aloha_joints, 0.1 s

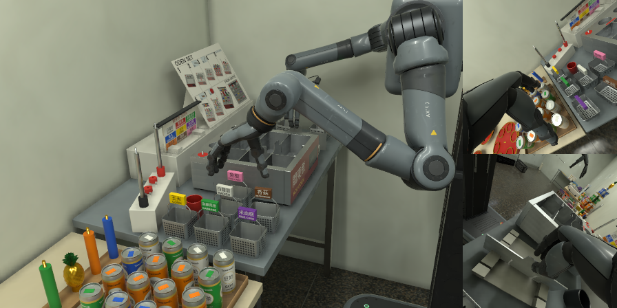R joints 29 59 -40 73 107 -75 -96, 507 -357 116, 0 1 -100, -11 99 1, 14, tips 17 32 124, 25 62 125, 6 62 124, -13 40 67. L joints -17 22 25 136 37 -88 -4, 397 428 288, 0 0 -100, -100 0 0, 96, tips 17 13 122, 29 -106 123, 6 -107 125, -18 -107 121. Torso joints 786. Base. Camera 3 1278 741, 40 -82 -40, -91 -42 -5
[-0.301, 0.380, 0.442, 2.374, 0.638, -1.532, -0.075, 1.00, 0.017, 0.013, 0.122, 0.029, -0.106, 0.123, 0.006, -0.107, 0.125, -0.018, -0.107, 0.121, 0.513, 1.033, -0.702, 1.268, 1.871, -1.313, -1.668, 0.14, 0.017, 0.032, 0.124, 0.025, 0.062, 0.125, 0.006, 0.062, 0.124, -0.013, 0.040, 0.067, 0.786, 0.000, 0.000, 0.000]

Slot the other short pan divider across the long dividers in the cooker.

[-0.303, 0.379, 0.444, 2.376, 0.639, -1.532, -0.075, 1.00, 0.017, 0.013, 0.122, 0.029, -0.106, 0.124, 0.006, -0.107, 0.125, -0.018, -0.107, 0.121, 0.511, 1.001, -0.709, 1.225, 1.855, -1.299, -1.690, 0.05, 0.017, 0.036, 0.124, 0.025, 0.057, 0.125, 0.006, 0.058, 0.124, -0.013, 0.040, 0.067, 0.787, 0.000, 0.000, 0.000]
